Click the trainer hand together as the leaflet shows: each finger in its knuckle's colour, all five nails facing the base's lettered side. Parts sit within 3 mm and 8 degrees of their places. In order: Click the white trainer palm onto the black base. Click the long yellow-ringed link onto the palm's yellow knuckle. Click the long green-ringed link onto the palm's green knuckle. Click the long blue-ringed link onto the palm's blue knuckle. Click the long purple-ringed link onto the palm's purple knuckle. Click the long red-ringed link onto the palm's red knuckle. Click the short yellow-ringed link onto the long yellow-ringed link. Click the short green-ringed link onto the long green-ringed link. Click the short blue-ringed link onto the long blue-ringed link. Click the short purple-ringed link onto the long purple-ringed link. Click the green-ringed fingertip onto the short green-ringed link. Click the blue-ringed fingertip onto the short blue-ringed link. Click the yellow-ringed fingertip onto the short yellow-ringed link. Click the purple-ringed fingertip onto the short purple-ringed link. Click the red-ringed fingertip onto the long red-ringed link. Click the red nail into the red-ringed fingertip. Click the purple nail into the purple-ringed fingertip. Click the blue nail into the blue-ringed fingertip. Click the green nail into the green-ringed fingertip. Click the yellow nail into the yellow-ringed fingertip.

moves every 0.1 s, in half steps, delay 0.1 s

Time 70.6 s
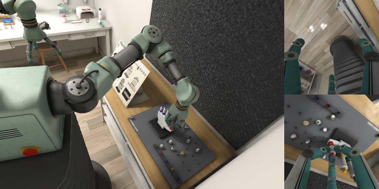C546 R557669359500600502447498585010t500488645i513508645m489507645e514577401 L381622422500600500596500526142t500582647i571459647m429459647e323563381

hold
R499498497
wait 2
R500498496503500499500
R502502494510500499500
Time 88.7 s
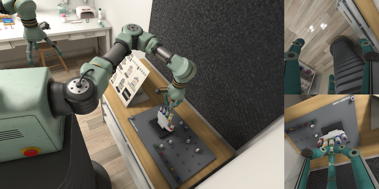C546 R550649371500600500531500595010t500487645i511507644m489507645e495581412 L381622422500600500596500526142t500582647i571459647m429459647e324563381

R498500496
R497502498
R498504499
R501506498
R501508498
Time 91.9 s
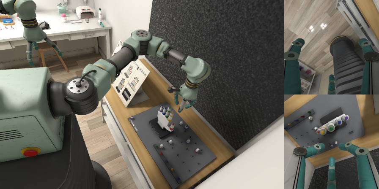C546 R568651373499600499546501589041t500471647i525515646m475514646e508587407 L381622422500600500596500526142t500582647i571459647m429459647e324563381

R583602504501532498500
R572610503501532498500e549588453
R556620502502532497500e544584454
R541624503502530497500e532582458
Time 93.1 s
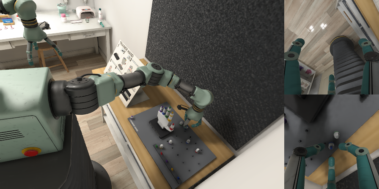C546 R589691375500600500575500566042t500471647i525515646m475514646e523616392 L381622422500600500596500526142t500582647i571459647m429459647e324564381

hold
hold
hold
R497494498
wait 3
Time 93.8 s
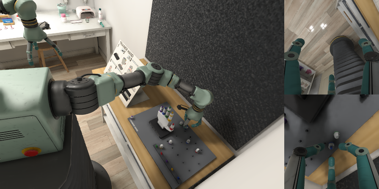C546 R589691375500600500575500566042t500471647i525515646m475514646e523616392 L381622422500600500596500526142t500582647i571459647m429459647e324564381

R499514497t500504500i497498500m503498500
R499530497t500512500i490494500m510494500
R499540497t500512500m510494500
R499538497t500511500i490494500m511494500
R499524497i496497500m505497500
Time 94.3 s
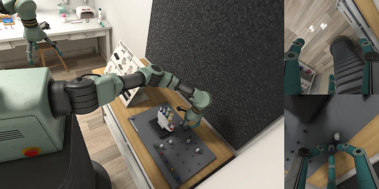C546 R589695375499600500575500566025t500480647i519511647m482510647e523619391 L381622422500600500596500526142t500582647i571459647m429459647e324564381

Ri496497500m504498500
Rt500505498i494497497m506497497
Rt500512494i485492491m515491491
Rt500516491i480489487m521488486
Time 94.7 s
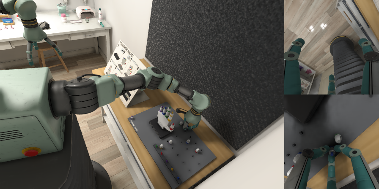C546 R589699374500600500575500566014t500486647i514508647m487507647e523621390 L381622422500600500596500526142t500582647i571459647m429459647e324564381

Rt500514493i483491490m518490489
Rt500513493m517491489
Ri483490490m518490489
hold
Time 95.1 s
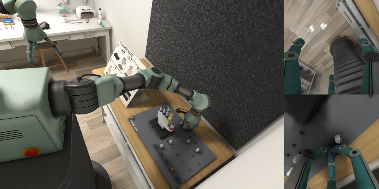C546 R589699374500600500575500566011t500487646i513507646m488507646e523621390 L381622422500600500596500526142t500582647i571459647m429459647e324564381

hold
R497468498t500522486i472485479m527484478
R492440497500498500500t500530478i463480466m536479465
R477406499500496500500i463480465m537479464
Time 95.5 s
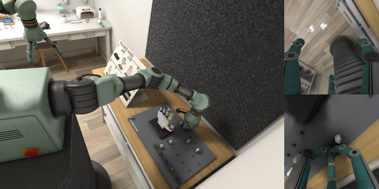C546 R589698374500600500575500566011t500488646i513507646m488507646e523620390 L381622422500600500596500526142t500582647i571459647m429459647e324564381

R458388499500490500500t500530478
R444378502500488500500
R438376500500486500500t500529479
R436378499500488500500
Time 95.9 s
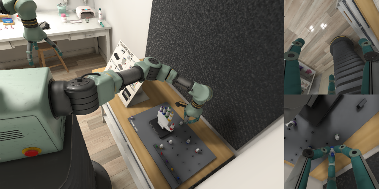C546 R583681375500600500572500569010t500489645i512507645m489507645e518610398 L381622422500600500596500526142t500582647i571459647m429459647e324564381

R436378499500488500500
R436378499500488500500
R436378499499486502500
R433378500499486502500e448404526
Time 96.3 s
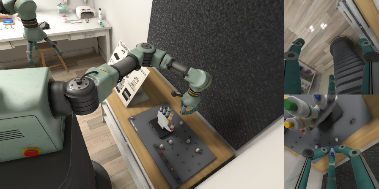C546 R573661375501600500567499574010t500489645i512507645m489507645e510596405 L381622422500600500596500526142t500582647i571459647m429459647e324563381

R428384501501486503500e440402523
R415400502501486503500e427410524
R404428502499486502500
R409486501499488502500
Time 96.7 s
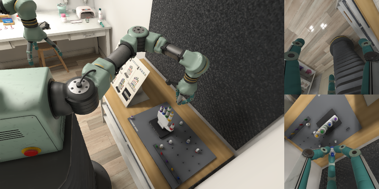C546 R561642376500600501561499579010t500489645i512507645m489507645e500580410 L381622422500600500596500526142t500582647i571459647m429459647e324563381

R423542501500488500500
R453578499
R478578498
R495552497
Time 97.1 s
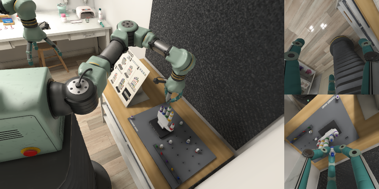C546 R548645377501600500555499584010t500489645i512507645m489507645e490580414 L381622422500600500596500526142t500582647i571459647m429459647e324563381

hold
R498504496
hold
hold
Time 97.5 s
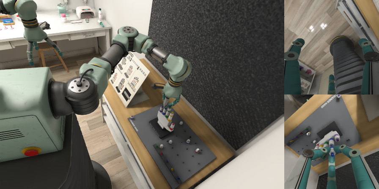C546 R547652376500600500555500584010t500489645i512507645m489507645e490585415 L381622422500600500596500526142t500582647i571459647m429459647e324563381

hold
R499500497
R496502495504500498500
R493502496
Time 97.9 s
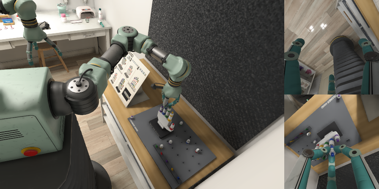C546 R547652376500600500555500584010t500489645i512507645m489507645e490586415 L381622422500600500596500526142t500582647i571459647m429459647e324563381

R493502496
R497502498i462480465
R500502496
R502504497
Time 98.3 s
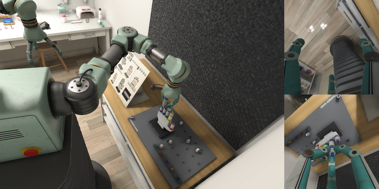C546 R546653376501600502555498584010t500489645i512507645m489507645e490586415 L381622422500600500596500526142t500582647i571459647m429459647e324563381

R502508497
R499510497
R499512497
R497512498
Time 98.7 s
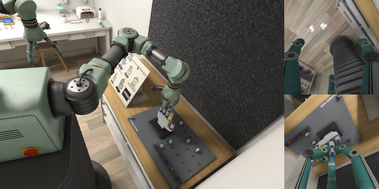C546 R547654376501600502555498584010t500489645i512507645m489507645e490587415 L381622422500600500596500526142t500582647i571459647m429459647e324563381

R498512499
R497512498
R498516499
R498520499t500528481
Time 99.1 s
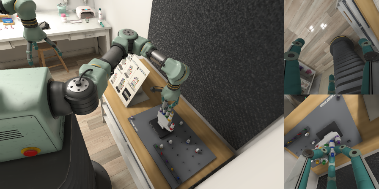C546 R547656376502600502555497584010t500489644i512508645m489507645e490589415 L381622422500600500596500526142t500582647i571459647m429459647e324563381

R498524499
R501498498500500500500t500529479i464478466
R498498499
hold
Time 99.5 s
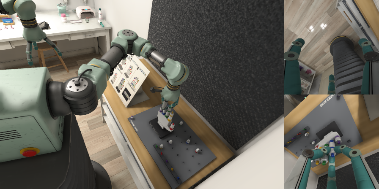C546 R547656376502600502555497584009t500489644i512508645m488507645e490589415 L381622422500600500596500526142t500582647i571459647m429459647e324563381

R498500499
hold
hold
R497500498t500521486i472484478m528484478
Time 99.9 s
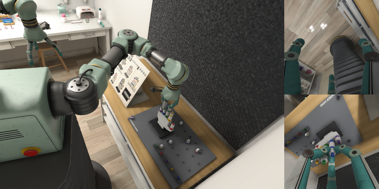C546 R547656376502600502555497584009t500489644i512507645m489507645e490589415 L381622422500600500596500526142t500582647i571459647m429459647e324563381

R497498498t500507496i491495495m509495495
Rt500499500i501500500m499500500
R497496498t500498500i502501500m499501500
Rt500497500i502501500m498501500
R498490499t500496500i503502500m497502500
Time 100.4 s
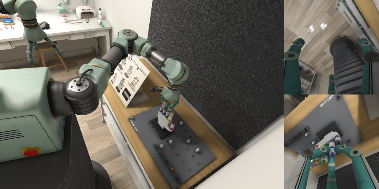C546 R547656376502600502555497584014t500487645i514508645m486508646e490589415 L381622422500600500596500526142t500582647i571459647m429459647e324563381

R498466499t500486501i511506501m489507500
R494436498i510505501m488507500
R472416503500498500500t500490501m491505501
R444420509m496502501
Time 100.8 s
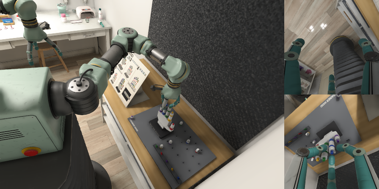C546 R547652376502600502555497584034t500475646i522513646m478513646e489586415 L381622422500600500596500526142t500582647i571459647m429459647e324563381

R414462519499496502500i501501500
R399514523499496502500
R401566524499496502500t500499500
R410596521499496502500
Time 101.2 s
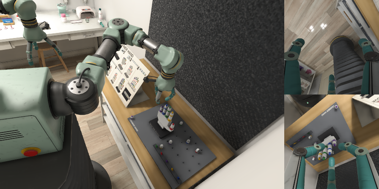C546 R535644379502600502553498585042t500472646i525514646m474515647e478579418 L381622422500600500596500526142t500582647i571459647m429459647e324563381

R421610516499496502500e418600516
R425614513499496502500
R428614513501496503500
R426616515501496503500
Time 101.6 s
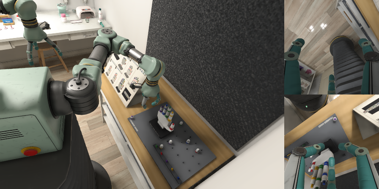C546 R521661383501600501551499586042t500471646i525514646m474515647e463595421 L381622423500600500596500526142t500582647i571459647m429459647e324563381

R426616515499496502500
R428612516500496500500
R438600512500496500500e411596464
R452580507e431574467
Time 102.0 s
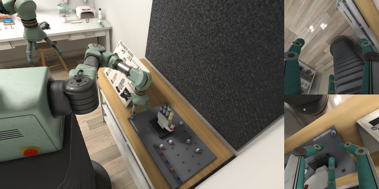C546 R509681386500600500549500587042t500471646i525514646m474515647e448615418 L381622422500600500596500526142t500582647i571459647m429459647e324563381

R472550503e457544477
Re477524488
hold
hold
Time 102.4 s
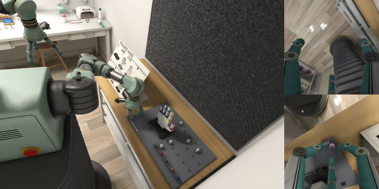C546 R503692387500600500548500588042t500471646i525514646m474515647e439625414 L381622422500600500596500526142t500582647i571459647m429459647e324563381

hold
hold
hold
R500512500t500503500i497498500m504498500
R500526500500498500500t500511500i490494500m511494500
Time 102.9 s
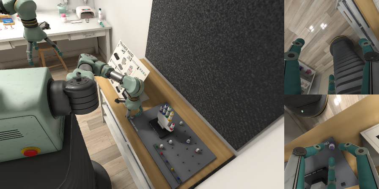C546 R503692387500600500548500588042t500471646i525514646m474515647e439625414 L381622422500600500596500526142t500582647i571459647m429459647e324563381

R501538498m511494500
R499536497t500511500i490494500m511494500
R499524497t500503499i495497498m506496497
Rt500514493i481489489m519489488
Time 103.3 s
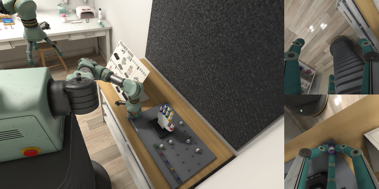C546 R503698388500600500547500588018t500483646i515508647m486509647e439630411 L381622422500600500596500526142t500582647i571459647m429459647e324563381

Rt500502499i497498498m504498498
Rt500514494i483491490m517490490
Rt500525485i471484477m530483476
Rt500531478i464479466m537479465
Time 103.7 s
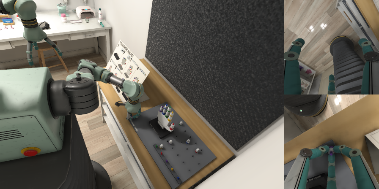C546 R503699387500600500547500588011t500485645i512506645m489507645e438632411 L381622422500600500596500526142t500582647i571459647m429459647e324563381

hold
Rt500530479i465480467
Rm535478466
hold
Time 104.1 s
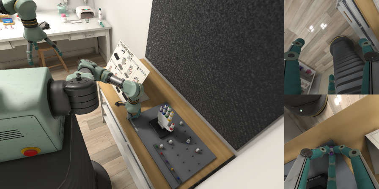C546 R503699388500600500547500588010t500486644i511506644m490507645e438632411 L381622422500600500596500526142t500582647i571459647m429459647e324563381

hold
R501468498
R507438497
R525406495
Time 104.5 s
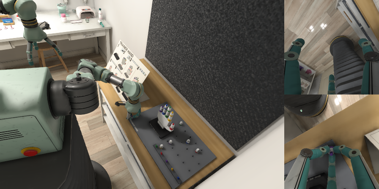C546 R503697388500600500547500588010t500486644i511506644m490507645e438631411 L381622422500600500596500526142t500582647i571459647m429459647e324563381

R543390492
R560382488
R567380488e585382534
R568382487e586382522
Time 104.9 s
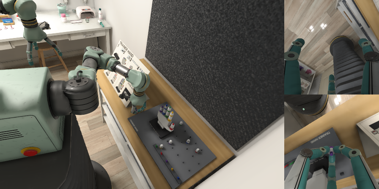C546 R511680387500600500547500588010t500486644i511506644m490507645e448616418 L381622422500600500596500526142t500582647i571459647m429459647e324563381

R568382487
R568382487
R572382487
R580390487
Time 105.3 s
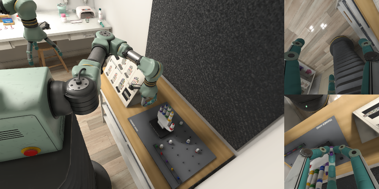C546 R522660385500600500547500588010t500486644i511506644m490507645e462596421 L381622422500600500596500526142t500582647i571459647m429459647e324563381

R589406484
R596456483
R593506484
R567548488e560544491
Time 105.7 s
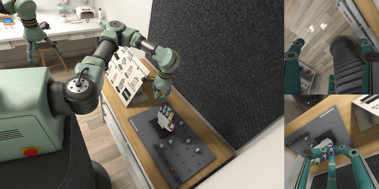C546 R537647383499600500547500588010t500486644i511506644m490507645e476582418 L381622422500600500596500526142t500582647i571459647m429459647e324563381

R535560494i464481468m535477466
R508546495
hold
R495504497
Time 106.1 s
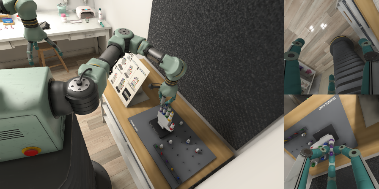C546 R544656382499600500547500588010t500486644i511506644m489507645e485589417 L381622422500600500596500526142t500582647i571459647m429459647e324563381

hold
hold
hold
hold
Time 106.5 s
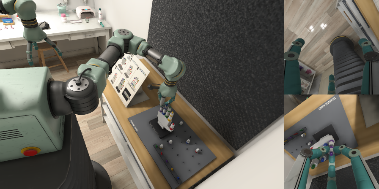C546 R544657382500600500547500588010t500486644i511506644m489507645e485590417 L381622422500600500596500526142t500582647i571459647m429459647e324563381

hold
R497500498
R497504498
R499506497
R502506497
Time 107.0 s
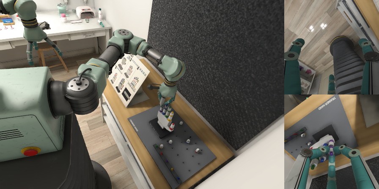C546 R544657382500600500547500588010t500486644i511506644m489507645e484590417 L381622422500600500596500526142t500582647i571459647m429459647e324563381

R502508497
R501510498
R499512497
R499510497
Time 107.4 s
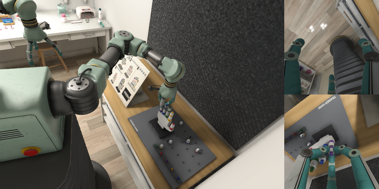C546 R544659382500600500547500588010t500486644i510506644m489507645e485592417 L381622422500600500596500526142t500582647i571459647m429459647e324563381

R499512497
R499512497
R499516497
R499520497
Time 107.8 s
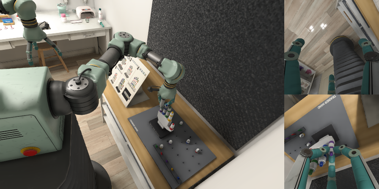C546 R544660382500600500547500588010t500486644i510507644m489507645e485594417 L381622422500600500596500526142t500582647i571459647m429459647e324563381

R499524497
R501498498i465479467m536479466
hold
hold
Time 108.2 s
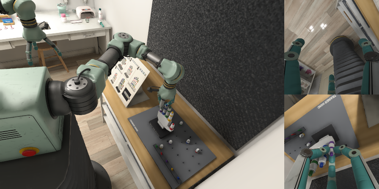C546 R544661382501600500547500588010t500487644i510507644m489507645e485594417 L380622422500600500596500526142t500582647i571459647m429459647e324563381

hold
hold
hold
Rt500519489i476486482m524485482
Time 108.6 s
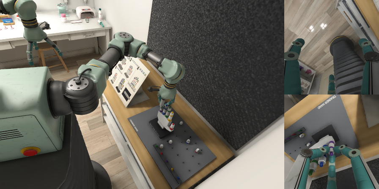C546 R544660382500600500547500588010t500486644i511506644m490507645e485594417 L381622422500600500596500526142t500582647i571459647m429459647e324563381

R498498499t500503499i495497498m505497498
Rt500499500i501500500m499500500
R498496499t500498500i502501500m498501500
Rt500497499i502502499m498502499
R499490497t500494500i506504500m493504500
R499464497t500487501i512507501m488507501
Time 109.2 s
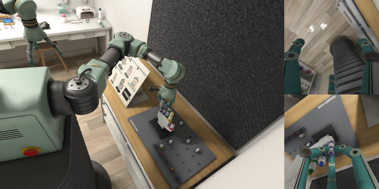C546 R544660382500600500547500588016t500483645i513507645m487508645e485593417 L381622422500600500596500526142t500582647i571459647m429459647e324563381

R499432497i510506502
R509402497502510501500t500494501m493503501
R524392496502520501500i503502501m497501501
R558426495500528500500
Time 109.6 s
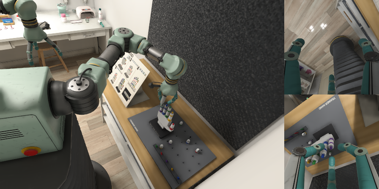C546 R545652382500600500548500588040t500471646i523514646m476514646e485587417 L381622422500600500596500526142t500582647i571459647m429459647e324563381

R591474495500532500500
R609534494500532500500
R608572495500534500500e583582470
R596598495501532498500t500499501e575598468 Le505502503
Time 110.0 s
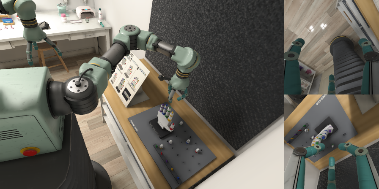C546 R557644382499600500562500578041t500472646i525514646m475514647e496585413 L381622422500600500596500526142t500582647i571459647m429459647e324563381

R589606495501534498500e567606462
R577614495501534498500e560610458
R567618496501534498500e550608456
R553626496502532497500e537606457
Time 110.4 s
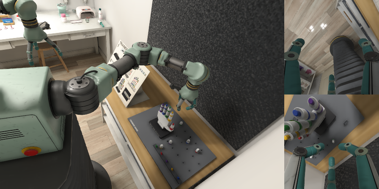C546 R573662382499600500576501565042t500471647i525514646m475514647e508601406 L381622422500600500596500526142t500582647i571459647m429459647e324563381

R538630496502532497500
R522618495501528498500
R509596497501524498500
R502558497
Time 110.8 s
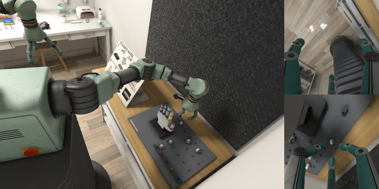C546 R581683381499600500587500550042t500471647i525514646m475514647e514617399 L381622422500600500596500526142t500582647i571459647m429459647e324563381

R498528499501508498500
R498506496
hold
hold
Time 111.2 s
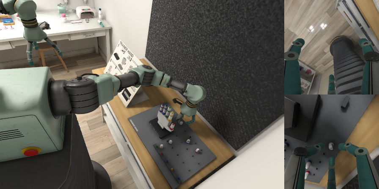C546 R581691381500600500590500544042t500471647i525514646m475514647e514623397 L381622422500600500596500526142t500582647i571459647m429459647e324563381

hold
R499514497t500509500i493496500m507496500
R499530497498502499500t500513500i490494500m511494500
R497544498t500513500i490494500m511494500
